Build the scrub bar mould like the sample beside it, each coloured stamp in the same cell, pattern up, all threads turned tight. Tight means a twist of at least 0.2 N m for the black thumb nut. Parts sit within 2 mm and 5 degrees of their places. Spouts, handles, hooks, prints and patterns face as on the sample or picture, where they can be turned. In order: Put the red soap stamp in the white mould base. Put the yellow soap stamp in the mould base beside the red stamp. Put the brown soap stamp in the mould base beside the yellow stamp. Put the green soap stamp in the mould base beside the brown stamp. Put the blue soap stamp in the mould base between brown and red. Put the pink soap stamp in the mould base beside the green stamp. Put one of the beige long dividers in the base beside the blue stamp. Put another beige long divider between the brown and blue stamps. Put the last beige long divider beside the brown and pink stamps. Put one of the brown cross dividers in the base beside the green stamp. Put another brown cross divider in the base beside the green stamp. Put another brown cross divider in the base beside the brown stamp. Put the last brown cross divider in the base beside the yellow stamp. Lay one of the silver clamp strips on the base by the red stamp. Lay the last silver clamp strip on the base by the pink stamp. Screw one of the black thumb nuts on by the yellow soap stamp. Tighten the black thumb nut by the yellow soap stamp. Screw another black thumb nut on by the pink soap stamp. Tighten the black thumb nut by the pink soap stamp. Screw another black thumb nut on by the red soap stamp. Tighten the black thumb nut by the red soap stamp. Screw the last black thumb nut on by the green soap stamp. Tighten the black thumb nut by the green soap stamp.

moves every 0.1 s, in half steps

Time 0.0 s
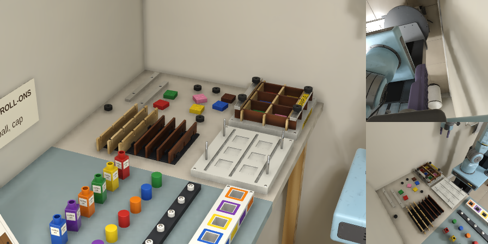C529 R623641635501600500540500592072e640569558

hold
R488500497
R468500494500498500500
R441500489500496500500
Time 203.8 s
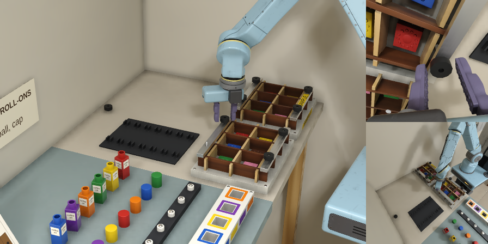C529 R530700610501600501404501473034e587591608

R493500513500390500500
R489500509499390498500
R486500505499398498466
R488502501500416500500
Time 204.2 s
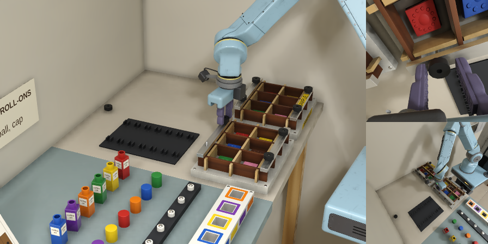C529 R528700612501600501453501412033e589595616

R492500499498438501500
R497500500499468498500
R500500500500490500500
hold
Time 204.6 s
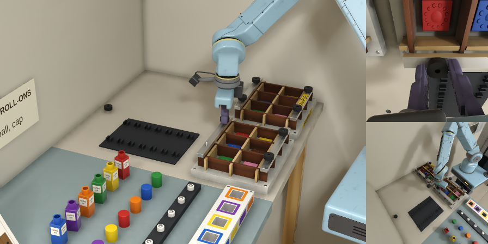C529 R527700612501600501481501402025e589597619

hold
hold
hold
R502502499500526500500
R505506496500556500500
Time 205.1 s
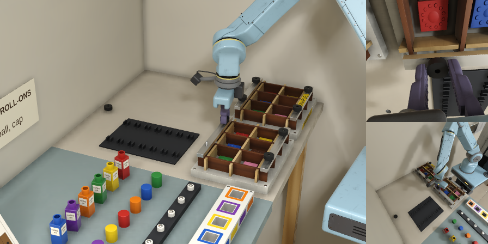C529 R527700612501600501468501405025e589596618

R506506495500582500500
R508506494500598500500
R505506491500608500500
R504506489500612500500
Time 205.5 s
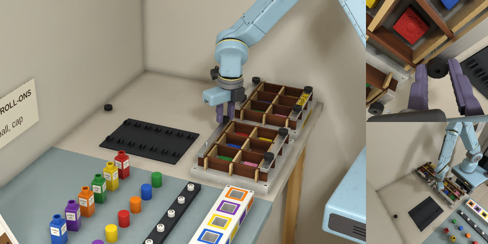C529 R529700611500600500413501451025e588593612

R501506489500614500500
R500506490500614500500
R497506490500614500500
R494506489500618500500
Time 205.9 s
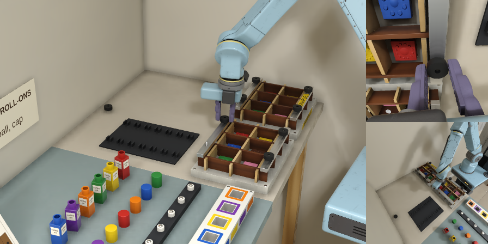C529 R529700608500600500406500533025e585590603

R493506490502620499500
R491506492502620499500
R490506493500616500500
R489506496500618500500
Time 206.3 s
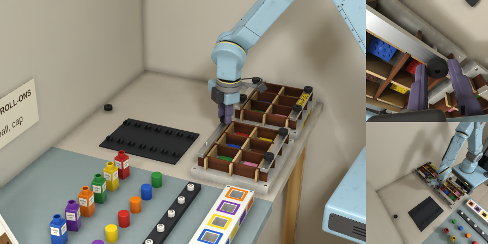C529 R527700606500600501466499594025e581588594

R489506499500618500500
R488506501499620498500
R488506504499622498500
R489506506500618500500
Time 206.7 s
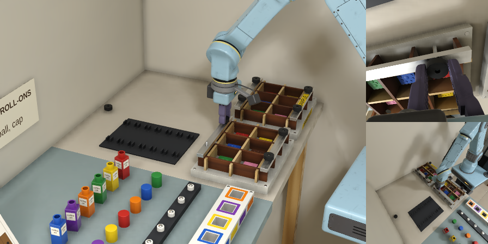C529 R525700607500600501551499586025e576589586

R490506507500618500500
R493506510500620500500
R496508511498618501500
R499508511498620501500
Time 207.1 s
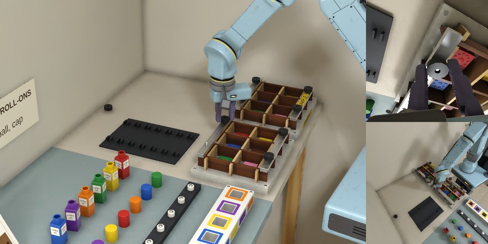C529 R523700609500600501599500514025e572590579

R500508510499620498500
R503508510499618498500
R505508509500620500500
R508508507500618500500
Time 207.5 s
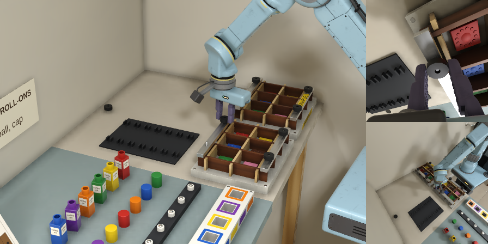C529 R524700612501600500574500433025e568593571

R509508505500618500500
R510508503500620500500
R510508500500618500500
R510508497500618500500
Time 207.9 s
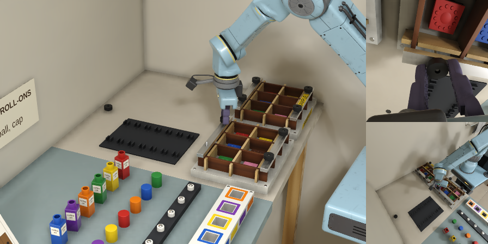C529 R527700612501600500495500400025e563596563

R509508495500620500500
R508508494500620500500
R507508492500606500500
R502508493500584500500
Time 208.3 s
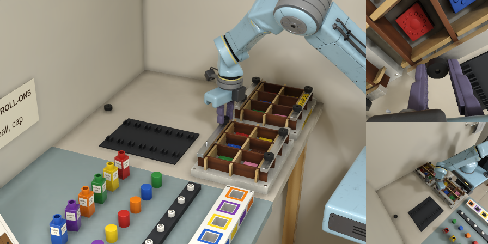C529 R529700611500600500424500435025e559602552

R501508494500552500500
R499508498502524499500
R497508500
hold
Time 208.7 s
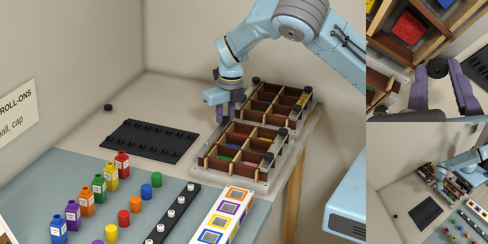C529 R529700611501600500414501448025e557604549

R497508500500500500510
R497508500500500500509
hold
hold
hold
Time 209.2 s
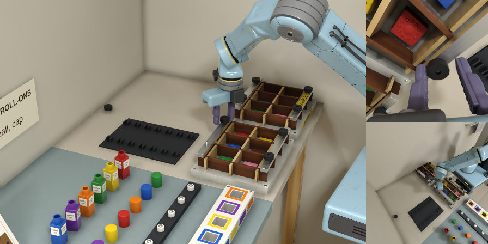C529 R529701611501600500414501449034e557605549

R498500501500482500500
R500498507500456500500
R497496510500426500500
R493498510500400500500
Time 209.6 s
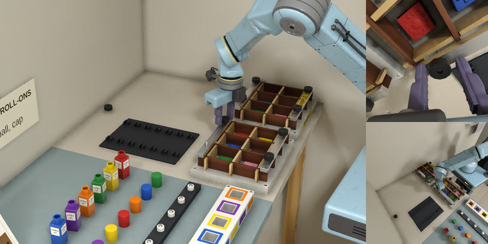C529 R529701612501600500434501425034e559602553

R486500508500386500500
R484500505500384500500
R484500499500382500500
R485498497500384500500
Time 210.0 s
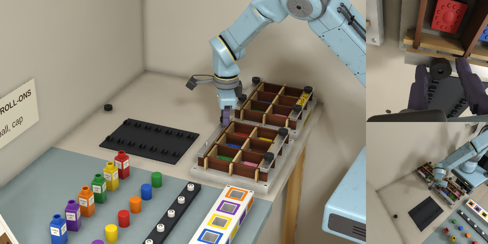C529 R526701613501600501515501401034e563596564

R485498494500382500500
R487500490500384500500
R490500487500382500500
R492500486499382498500
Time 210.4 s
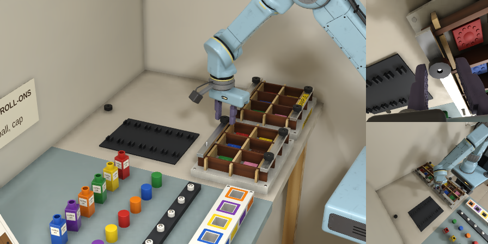C529 R523701611500600501586500449034e568593572

R496500485499384498500
R499500486500384500500
R503500485500384500500
R506500485500386500500
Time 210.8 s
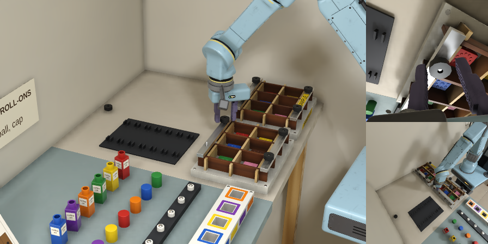C529 R523701608501600501594499535034e572591579

R510500487500384500500
R511500489500382500500
R514500492500384500500
R516500495500386500500
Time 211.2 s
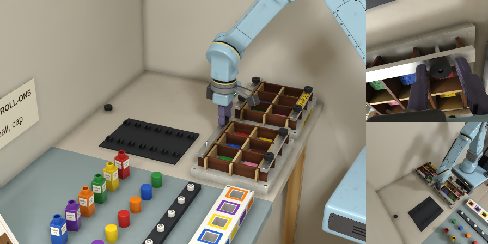C529 R525701606500600501533499594034e577589586

R517500499500384500500
R515500503500382500500
R515500506500384500500
R515500509500384500500
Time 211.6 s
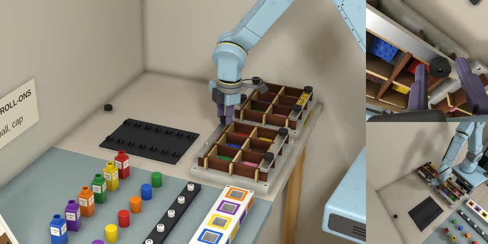C529 R529701606500600501448500585034e582588595

R511500511499384498500
R508500514499384498500
R504500515500384500500
R502500516500386500500
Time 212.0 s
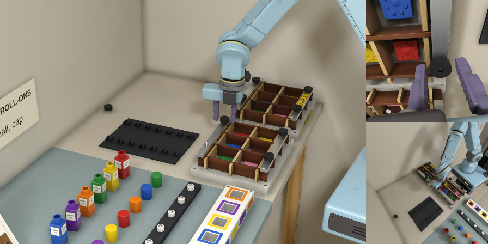C529 R530701609501600500401501515034e586590604

R499500516500386500500
R497500515500388500500
R491500512500388500500
R489500509499390498500
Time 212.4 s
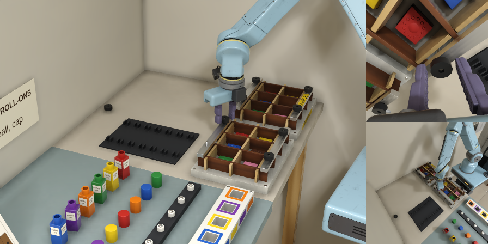C529 R530700612501600501424501435034e589593613

R486500505499400498466
R490500503500416500500
R492500499498438501500
R497500500500468500500
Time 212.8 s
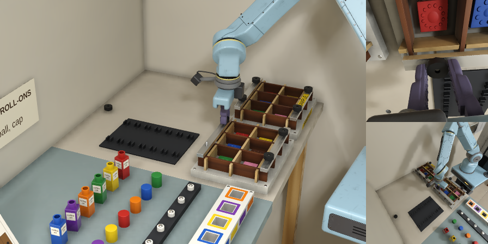C529 R527700612501600501477501403024e589597619

R500500500500490500500
hold
hold
hold
hold
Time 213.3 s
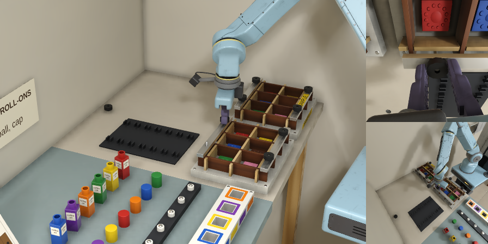C529 R527700612500600501481501402024e589597619

R502504499500526500500
R503506498500556500500
R506506495500584500500
R508504494500600500500
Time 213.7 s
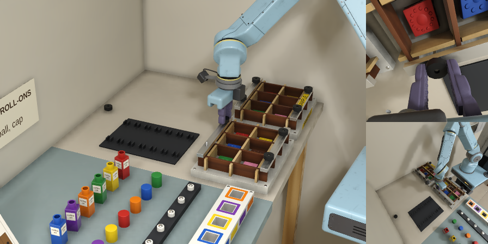C529 R528701612500600500439501421023e589595616

R507504492500610500500
R505504491500612500500
R504504489500614500500
R501504489500614500500
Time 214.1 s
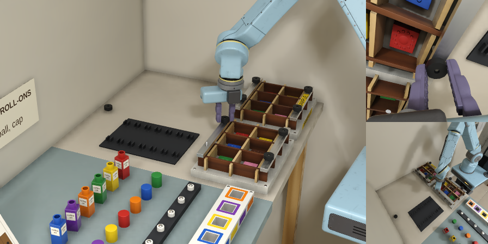C529 R529701610500600500400500491023e587591608

R499504488500616500500
R496506488500616500500
R494506489500618500500
R493506490500616500500
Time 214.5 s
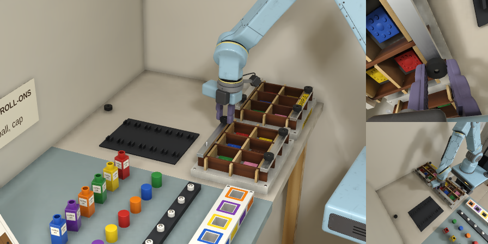C529 R528701607500600500428500570023e583589599

R490506493500616500500
R488506494500618500500
R488506497499618498500
R487506500499618498500
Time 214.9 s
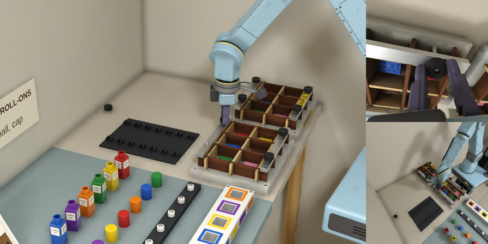C529 R526701606500600501507499600023e579589591

R488506501500618500500
R488506504500618500500
R489506506499618498500
R490506507497618500500
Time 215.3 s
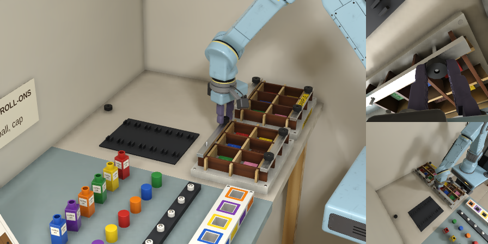C529 R524701608501600501580499560023e574590583

R495506509498616501500
R496506511500618500500
R499506511500618500500
R500506510500620500500
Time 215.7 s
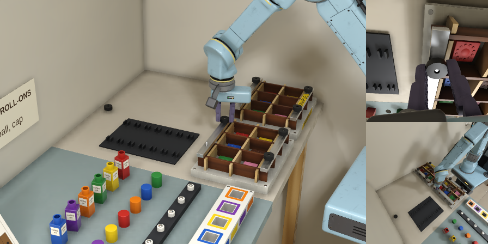C529 R524701610501600501598499478023e570591576

R503506510500620500500
R506506511500618500500
R508504507498604501500
R507504502500580500500
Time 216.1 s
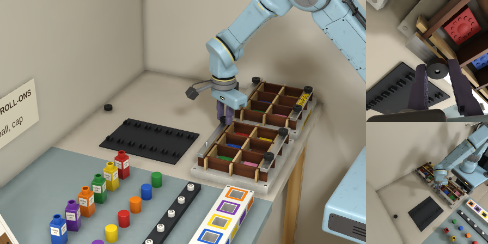C529 R525701612500600500554500416024e566594569

R504504502500546500500
R501502502500518500500
hold
R500502500
R500502500500504500500
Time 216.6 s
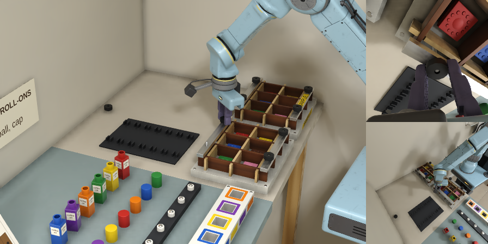C529 R525701612501600500542500409024e565595567

R503502500500522500500
R507500502500544500500
R510500503500570500500e486514465
R510500500500590500500e480520455
